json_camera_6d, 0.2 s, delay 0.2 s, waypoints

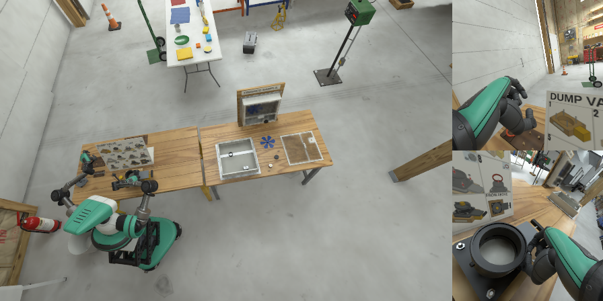R -796 265 1821, 3 27 96, 83 -55 13, 0, tips 16 38 105, 19 54 108, 7 45 63, -10 43 56, -23 41 51. L -1145 27 1733, -7 -28 96, 75 62 24, 13, tips 17 -27 106, 17 -67 108, 7 -44 74, -10 -40 66, -21 -39 60. Base. Camera 1757, -7 -45 -89
{"right": {"position": [-0.796, 0.265, 1.821], "rotation": [-0.561, -0.793, 0.237, 0.827, -0.547, 0.130], "gripper": 0.000, "thumb": [0.016, 0.038, 0.105], "index": [0.019, 0.054, 0.108], "middle": [0.007, 0.045, 0.063], "ring": [-0.010, 0.043, 0.056], "little": [-0.023, 0.041, 0.051]}, "left": {"position": [-1.145, 0.027, 1.733], "rotation": [0.663, -0.729, -0.169, 0.745, 0.624, 0.235], "gripper": 0.013, "thumb": [0.017, -0.027, 0.106], "index": [0.017, -0.067, 0.108], "middle": [0.007, -0.044, 0.074], "ring": [-0.010, -0.040, 0.066], "little": [-0.021, -0.039, 0.060]}, "base": [0.000, 0.000, 0.000]}

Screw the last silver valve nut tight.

{"right": {"position": [-0.796, 0.265, 1.821], "rotation": [-0.561, -0.794, 0.235, 0.827, -0.548, 0.124], "gripper": 0.000, "thumb": [0.019, 0.055, 0.096], "index": [0.022, 0.039, 0.098], "middle": [0.006, 0.043, 0.063], "ring": [-0.011, 0.043, 0.055], "little": [-0.022, 0.041, 0.051]}, "left": {"position": [-1.145, 0.027, 1.734], "rotation": [0.666, -0.726, -0.170, 0.744, 0.630, 0.225], "gripper": 0.013, "thumb": [0.017, -0.027, 0.107], "index": [0.017, -0.067, 0.108], "middle": [0.007, -0.044, 0.074], "ring": [-0.010, -0.040, 0.066], "little": [-0.021, -0.039, 0.060]}, "base": [0.000, 0.000, 0.000]}
